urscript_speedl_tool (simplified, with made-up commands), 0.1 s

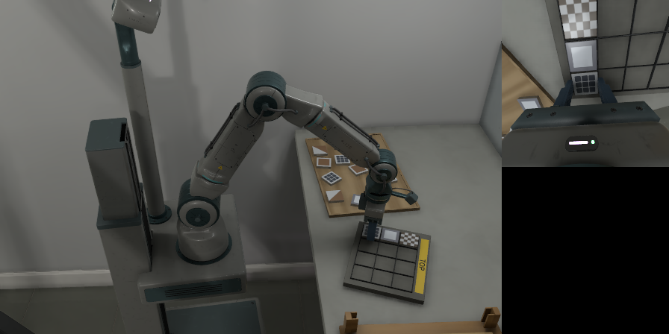R 311 1061 1092, 0 100 0, -32 0 -95, 46. Base. Camera 1096, -2 61 80, 100 3 0

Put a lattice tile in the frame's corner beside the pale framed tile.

speedl(in_tool([0.000, 0.000, 0.000, 0.00, 0.00, 0.00]), a=5)
rq_move(125)
set_base([0.000, 0.000, 0.00])
